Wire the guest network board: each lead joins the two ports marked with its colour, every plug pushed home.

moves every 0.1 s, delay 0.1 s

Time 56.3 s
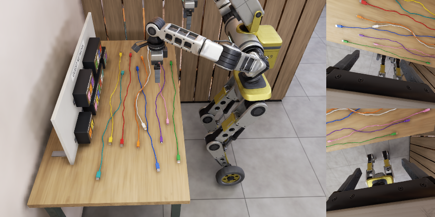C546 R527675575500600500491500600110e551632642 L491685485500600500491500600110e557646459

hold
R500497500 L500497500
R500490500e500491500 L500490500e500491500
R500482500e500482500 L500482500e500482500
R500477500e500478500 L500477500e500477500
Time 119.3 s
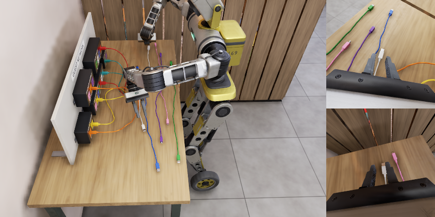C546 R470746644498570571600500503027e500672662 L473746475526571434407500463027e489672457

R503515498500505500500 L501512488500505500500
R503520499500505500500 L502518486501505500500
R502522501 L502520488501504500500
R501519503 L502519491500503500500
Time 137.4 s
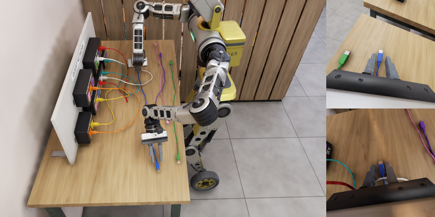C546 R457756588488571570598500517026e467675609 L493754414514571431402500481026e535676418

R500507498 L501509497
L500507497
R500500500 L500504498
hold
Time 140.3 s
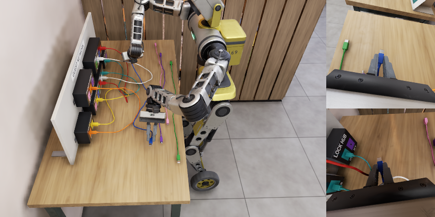C546 R444736585469571564590500544014e468660612 L484742441489571430401500516014e523673423

R478478499500485500500 L488487550500518500500
R479477499500484500500 L488486552500518500500e465492525
R479476499500484501500 L488486553500518500500e461483533
R481476500500484501500 L489485554500518500500e462476537
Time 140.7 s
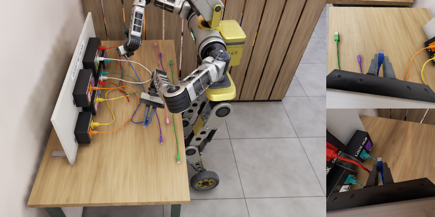C546 R434725585453571553575500566014e471654617 L477735466468570436411500545014e507670433

R483476500500484500500 L490485555500518500500e465475541
R485478499500484500500 L490487554500519500500e470473545
R487479498500484500500 L490488554500519500500e476478542
R491481498500484500500 L490489553501519500500e482492536
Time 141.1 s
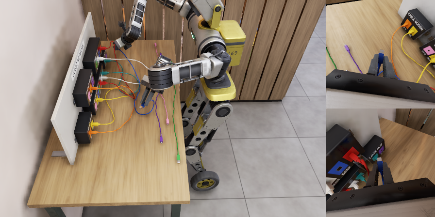C546 R428717584443571542560500580014e476648624 L473730487453570446425500566014e493659452

R494483496500484500500 L488491551501519500500e486500530
R496486493500484500500 L486494547500519500500
R499488491500484500500 L485498543500519500500
R502491489500484500500e508494511 L482502537500518500500
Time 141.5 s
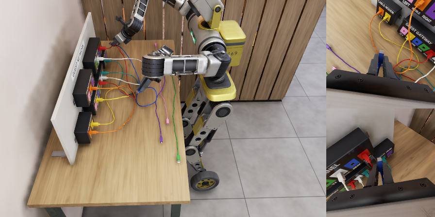C546 R427710582435571527538499592014e480645631 L467727508440570461446500584014e488658465

R505495487500485500500e506495507 L478507531501518500500
R506499484500485500500 L475513522501518500500
R508501482499486500500 L472518514500517500500
R509504482499487500500 L468522507500516500500
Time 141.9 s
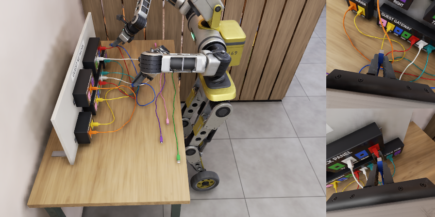C546 R430709574430570510514500599014e482644634 L455733519432570480472501596014e487660467

R508507483500488500500 L466524503500515500500
R506510485500489499500 L465525501501513500500
R503511486500491499500 L464525500501511500500
R497511489500493500500 L464522499500509500500
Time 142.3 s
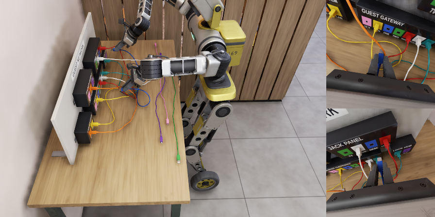C546 R432713568430571500500500600014e481646634 L441743519429570492489500599014e487665463

R489510492500495500500 L465517499500507500500
R479506495500497500500 L466510499
R472502498 L468503499
R475500500 L475500499
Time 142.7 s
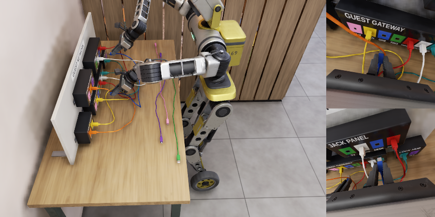C546 R423716566430571497495500600014e479648632 L425747519429571497495500600014e486668464

R483499500 L483500500
R492499499 L491500500
hold
R500500500
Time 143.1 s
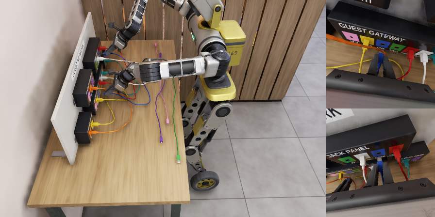C546 R419715565429571497495500600014e478649631 L422747519429570497495500600014e486669466

hold
L499500499
L495499499
L491499499
L492500500
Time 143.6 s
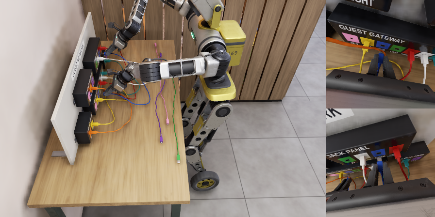C546 R419715566429571497495500600014e478649631 L419747518429570497495500600014e486669466

L493501500
L494500500
R499500500 L493500500
R496500501 L491500499
